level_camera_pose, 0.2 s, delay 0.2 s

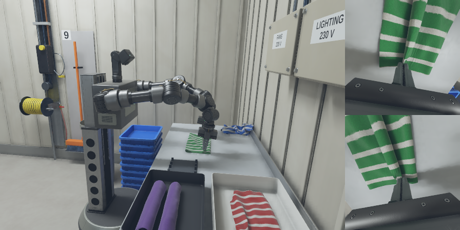R 202 526 1244, -13 99 2, 98 13 -15, 2. L 224 527 1507, -17 99 2, -97 -17 15, 3. Base. Camera 558, 0 25 97, 100 -1 0
R551632561487599502598513485002 L556632627483599502403483515003 B500500500

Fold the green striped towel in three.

R552632561490599502598510485000 L558633626486599502402486515006
